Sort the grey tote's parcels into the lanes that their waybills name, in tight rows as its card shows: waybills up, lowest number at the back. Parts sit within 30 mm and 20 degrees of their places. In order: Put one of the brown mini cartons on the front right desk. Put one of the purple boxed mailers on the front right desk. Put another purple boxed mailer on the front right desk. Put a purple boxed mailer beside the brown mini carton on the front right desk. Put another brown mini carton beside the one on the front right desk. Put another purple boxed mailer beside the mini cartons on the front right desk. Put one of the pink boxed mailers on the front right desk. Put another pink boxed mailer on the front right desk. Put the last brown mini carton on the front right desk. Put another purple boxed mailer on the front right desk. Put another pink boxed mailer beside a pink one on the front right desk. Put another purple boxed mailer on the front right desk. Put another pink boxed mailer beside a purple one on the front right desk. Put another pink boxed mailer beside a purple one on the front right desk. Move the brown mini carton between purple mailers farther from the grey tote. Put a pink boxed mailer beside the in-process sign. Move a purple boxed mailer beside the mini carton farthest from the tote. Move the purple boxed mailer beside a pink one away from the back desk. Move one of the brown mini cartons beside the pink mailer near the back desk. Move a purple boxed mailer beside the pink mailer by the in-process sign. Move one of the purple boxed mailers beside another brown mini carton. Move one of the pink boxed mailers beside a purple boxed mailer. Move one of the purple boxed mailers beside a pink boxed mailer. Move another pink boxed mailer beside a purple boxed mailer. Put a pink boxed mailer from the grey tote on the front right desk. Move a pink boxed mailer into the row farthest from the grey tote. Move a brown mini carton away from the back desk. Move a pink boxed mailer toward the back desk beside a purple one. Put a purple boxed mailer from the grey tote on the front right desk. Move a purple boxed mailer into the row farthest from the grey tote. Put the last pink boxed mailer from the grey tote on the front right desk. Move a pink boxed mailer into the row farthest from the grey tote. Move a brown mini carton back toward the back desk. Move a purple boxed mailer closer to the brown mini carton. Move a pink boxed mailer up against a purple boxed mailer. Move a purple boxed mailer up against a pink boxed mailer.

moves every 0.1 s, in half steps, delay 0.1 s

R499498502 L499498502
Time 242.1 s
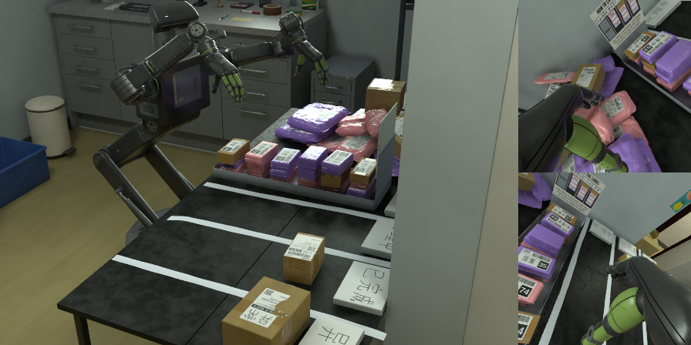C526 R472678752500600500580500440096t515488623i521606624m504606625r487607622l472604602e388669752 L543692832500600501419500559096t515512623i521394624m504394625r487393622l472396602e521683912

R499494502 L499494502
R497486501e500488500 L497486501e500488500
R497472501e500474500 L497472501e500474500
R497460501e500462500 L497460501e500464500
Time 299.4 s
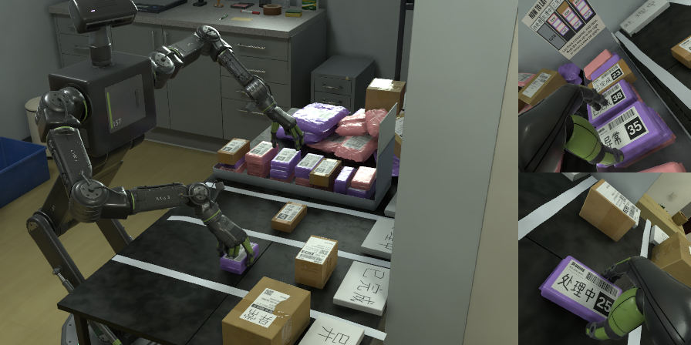C526 R479755632501600505590502457083t515497624i523596627m506595625r490542558l478541552e388694603 L519733769506600497408507539079t515499625i524405626m506406625r490460565l479461559e446653831

R496394501493500495500i500508497r500499503l501498504e507456481 L496496499
R497388501493500495500t500502500i500503499r500501505l501499506e508450482
R497392503491500495500i501498500m500499500l501499504e512450485
R497406503493500495500i500494501
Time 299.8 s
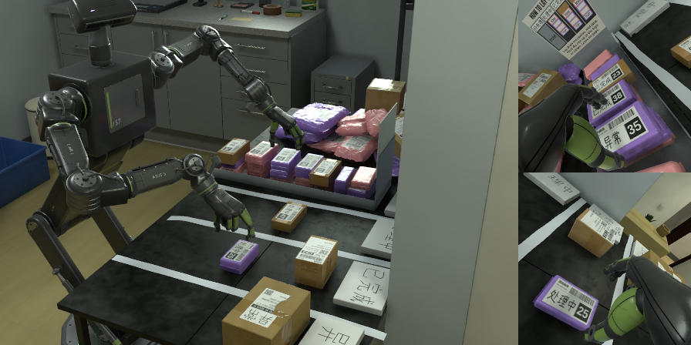C526 R479732632505600500590495457087t515497624i523602625m506597625r490541564l479539558e389684599 L519733769506600497408507539084t515503624i524404625m507404625r490460566l479461560e446653831

R496424501494500498500i500494500r500500502l500500501
R496456499
R498484499t501500501r500499501
Rr500499501
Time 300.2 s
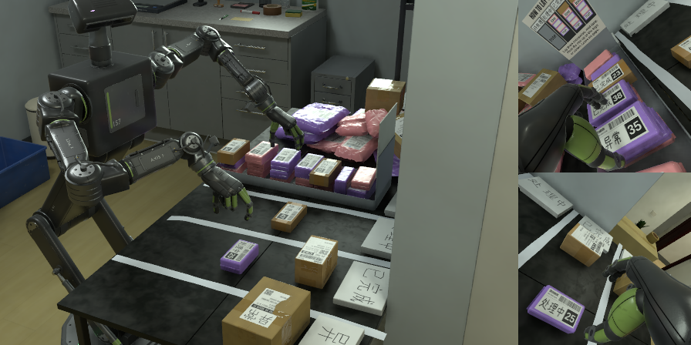C526 R479722632506600497590493457084t515497624i523596625m506596625r490541565l478539559e391680598 L519733769506600497408507539084t515503624i524404625m507404625r490460566l479461560e446653831

R498498499
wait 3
R497498497
hold
hold
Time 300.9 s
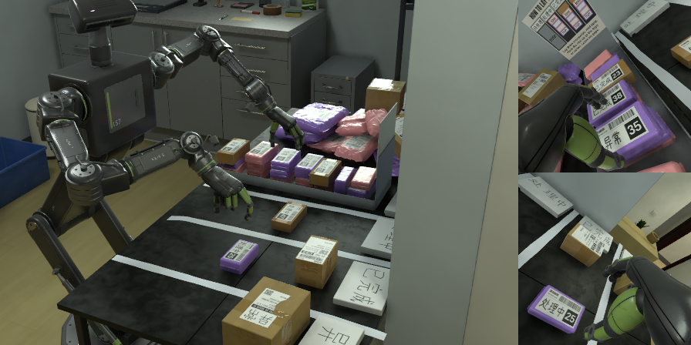C526 R479722632506600497590494457084t515497625i523596625m506596625r490540566l478539559e390680598 L519733769506600497408507539084t515503624i524404625m507404625r490460566l479461560e446653831

hold
L497522501500498500500t500496501i500502500m500502500
L496548501t500490501i500505501m500504500r500500498l500500499
L496558501t500496500i500502500m500502500r500499500l501500500
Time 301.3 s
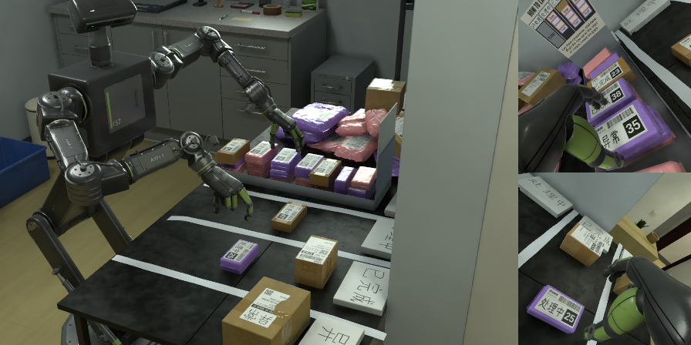C526 R479722632506600497590494457084t515497625i523596625m506596625r490540566l478539559e390680598 L518738769506600497408507538078t515499625i524406626m506406625r490460565l478461559e448655830

L497552501t500492500i500504500m500504500r500500498l500500498
R498496499 L496530501t500504499i500499499m500499500r500500501l500500501
Li500498500m500499500
hold
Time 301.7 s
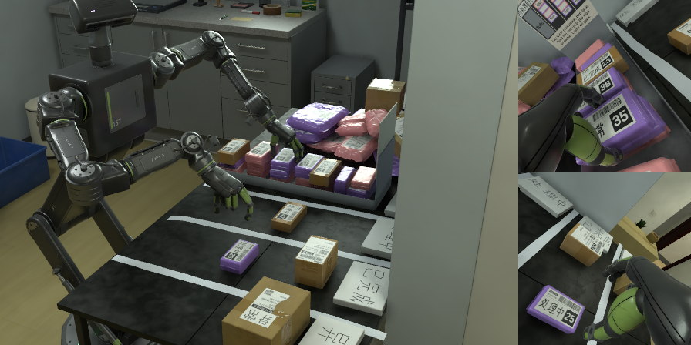C526 R479721632506600497590494457084t515497625i523596625m506596625r490540566l478539559e391679598 L518746770506600497408507538077t515498624i524407625m506406625r490460566l478461560e451657829

Li500499500
Lt500494500i500505500m500505500
Li500504500
Lt500494500i500505500m500505500
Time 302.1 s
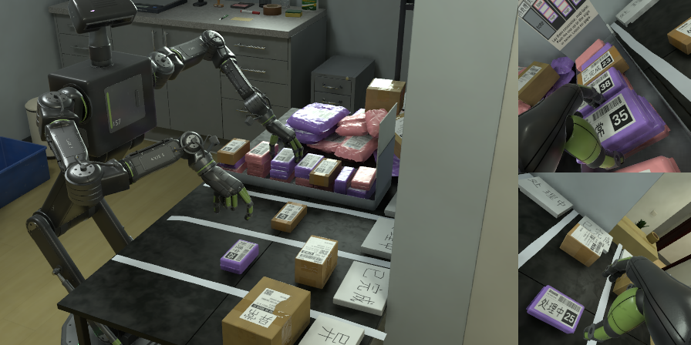C526 R479721632506600497590494457084t515497625i523596625m506596625r490540566l478539559e391679598 L518746770506600497408507538071t515495624i524409625m506410625r490460566l478461560e451657829

Lt500495500i500499500m500505500
Lt500493500i500503500m500503499l501500499
Lt501480499i499509500m500509499r500500498l501500498
Lt502468496i499516500m500515498r500500497l501500497
Lt502466495i499516500m499517498
R496498494 Lt502465494i499518499m499519497r500500497l500500497
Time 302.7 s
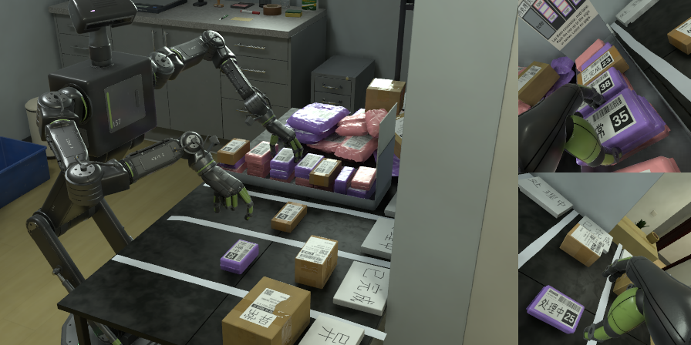C526 R479721632506600497590494457084t515497625i523596625m506596625r490540566l478539559e391679598 L518746770506600497408507538066t515492624i523411625m507411625r490460564l479461558e451657829

R484496473 L498498499r500500497
R471494448501500498500 L498494499m500518497l500500498
R460492425 L498468499r500500497l501499498
R453492410 L497438497
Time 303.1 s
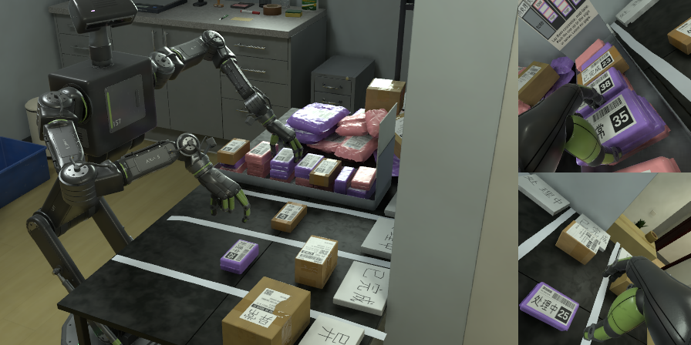C526 R475721624506600497590493457084t515497625i523596625m506596625r490540566l479539559e382679594 L518745770506600498408506538065t515492625i523412625m506412625r490460561l479460555e450656829

R449492404e421480473 L489418482r500499497l500499498
R449494402e423478478 L480420461
R451496403e426478483 L466450433l500500498
R451500403 L457484411500502500500
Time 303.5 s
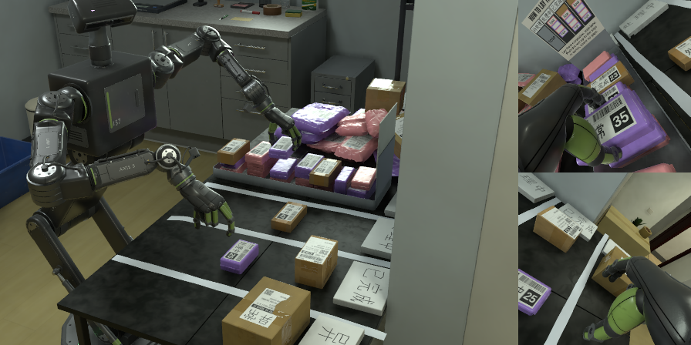C526 R465720603506600497590493457084t515497625i523596625m506596625r490540566l479539559e365674589 L516730764507600498408507538065t515492625i524412625m507412625r490459558l479459553e447654830

R453502403 L454502401t503465493r499499499l500499499
R452504405 L452504401
R457504417 L450506400
R465502435 L449506402500502500500r500499499
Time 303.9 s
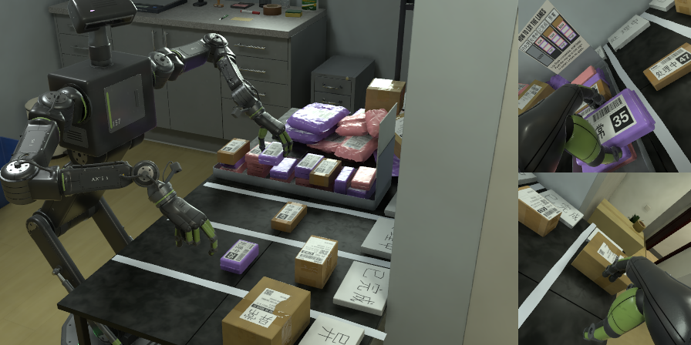C526 R455721583506600498590494457084t515497625i523596625m506596625r490540566l479539559e352672588 L506730743507600498408507539065t515492624i524412625m507412625r490458557l478458551e459663823

R480500466 L449508402
R493500489498502499500 L449510402e565560423
L451510403498502499500e560558411
L454510401e554560400
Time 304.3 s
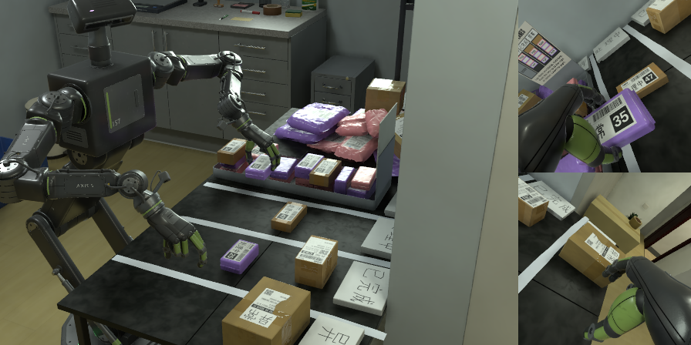C526 R452722576506600497590493456084t515497625i523596625m506596625r490540566l479539559e350671588 L495732722507600498408507540065t515492624i524412625m507412625r490458556l478458551e472677807

L451514403499502502500e545562395
L449514404e536556390
L449514404500502500500
L450514405
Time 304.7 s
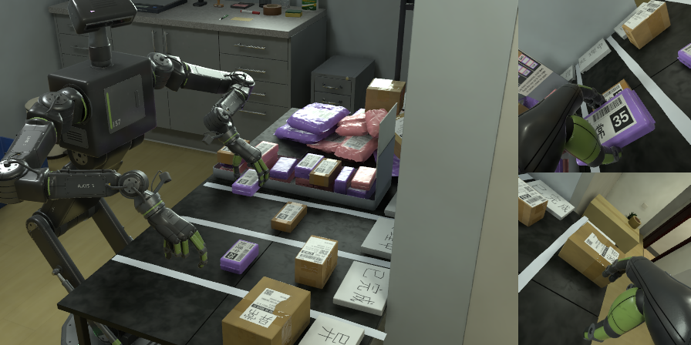C526 R452722576506600497590493456084t515497625i523596625m506596625r490540566l479539559e350671588 L485736700506600497409507541065t515492624i524412625m507412625r490458556l478458551e480689784

L452518405500502500500
L452520405e496538384
L450520405e490530389
L452518405498502499500e480526392
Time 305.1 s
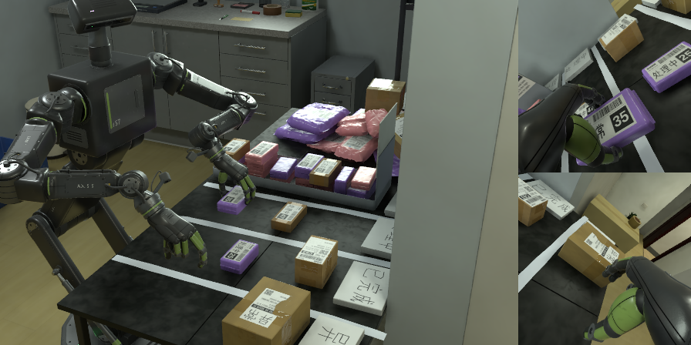C526 R452722576506600497590493456084t515497625i523596625m506596625r490540566l479539559e350671588 L474741676507600497409507542065t515492624i524412625m507412625r490458556l478458551e480698759

L452520407e472524397
L454522408e467520400
L453524410500502500500e461516404
L455526415e457514415
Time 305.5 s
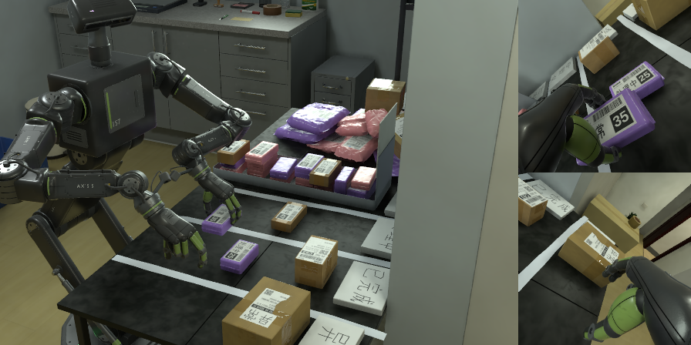C526 R452722576506600497590493456084t515497625i523596625m506596625r490540566l479539559e350671588 L464746656507600498410507543065t515492624i524412625m507412625r490458556l478458551e473703737

L468538440e462516445
L483548469e471518473
L494534492e486512493
hold
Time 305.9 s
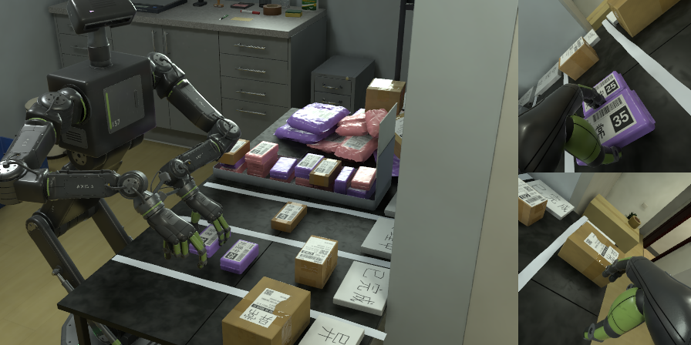C526 R452722576506600497590493456084t515497625i523596625m506596625r490540566l479539559e350671588 L459754646507600498410507543065t515492624i524412625m507412625r490458556l478458551e467706729

hold
hold
hold
L499498502
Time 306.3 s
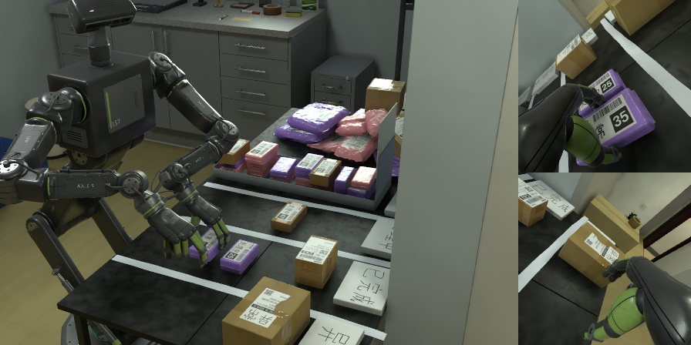C526 R452722576506600497590493456084t515497625i523596625m506596625r490540566l479539559e350671588 L459755646507600497410507543065t515492624i524412625m507412625r490458556l478458551e467706729

hold
R501496504
hold
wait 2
L499510502
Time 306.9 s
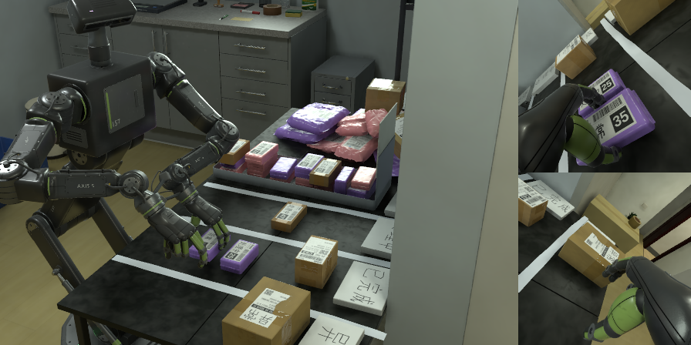C526 R452722576506600497590493456084t515497625i523596625m506596625r490540566l479539559e350671588 L459755646507600497410507543065t515492624i524412625m507412625r490458556l478458551e467706729

L499522504
L499528504
L499526504
L499522504
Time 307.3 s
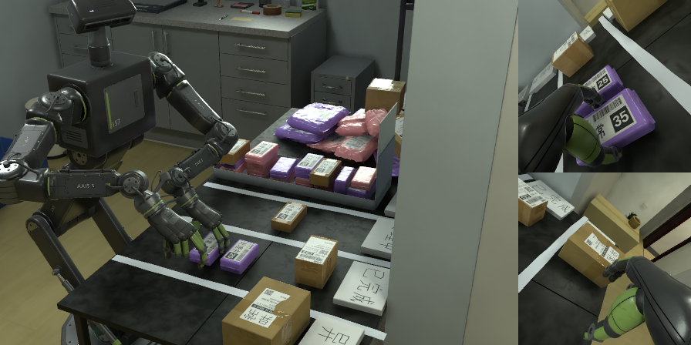C526 R452722576506600497590493456084t515497625i523596625m506596625r490540566l479539559e350671588 L459761647507600497410507543065t515492624i524412625m507412625r490458556l478458551e465708729

L499518504500502500500
L499518504
L501518504
hold
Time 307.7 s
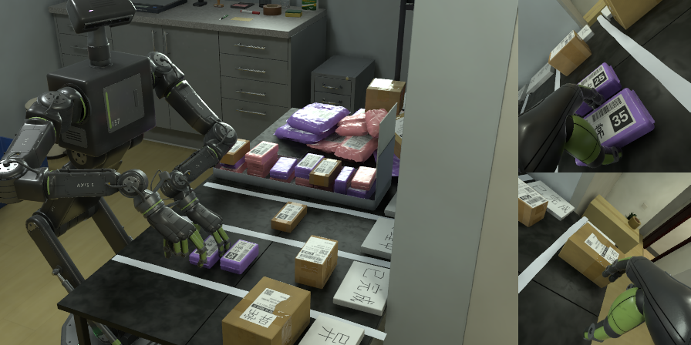C526 R452721576506600497590493456084t515497625i523596625m506596625r490540566l479539559e350671588 L459761646507600497410507544065t515492624i523412625m506412625r490458556l478458551e465708730

hold
L498508506t502473497i500513500m500513499
L498500506t501491500i500504500m500504500
L499500504500500500500t500501500i500499500m500499500
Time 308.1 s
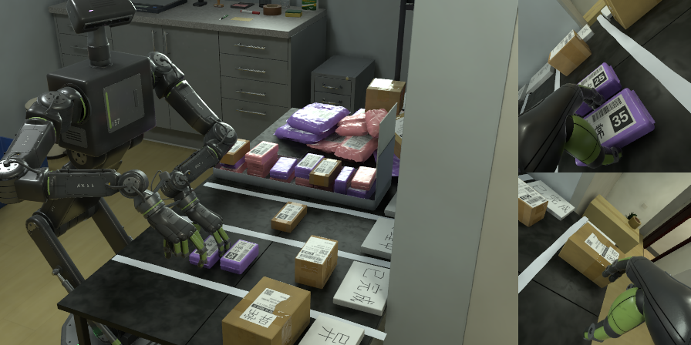C526 R452722576506600497590493456084t515497625i523596625m506596625r490540566l479539559e350671588 L459761646506600497410507544065t515492624i523412625m506412625r490458556l478458551e465708730

R499496504 L500496506t500503500i500497500m500497500
L502470511t500504500i500495500m500495500e514488503
L509442518t500512500i500489500m500489500r500500503l501502502e525476507
L527432539t500509500i500492500m500492500r500501504l500501503e538472530
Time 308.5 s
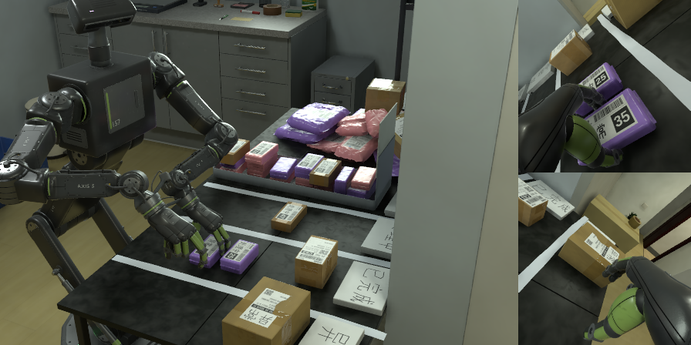C526 R452722576506600497590493456084t515497625i523596625m506596625r490540566l479539559e350671588 L460757648507600497410507544074t515497624i523408625m506408625r490458556l478458551e468706731

L545440564t500505500i500498500m500498500r500500505l501502506e546474558
L558456583t500499500i500503500r500500504e546476581
L562470591r500500504l500500503e539476594
L563478592r500500502l500500502e533474600
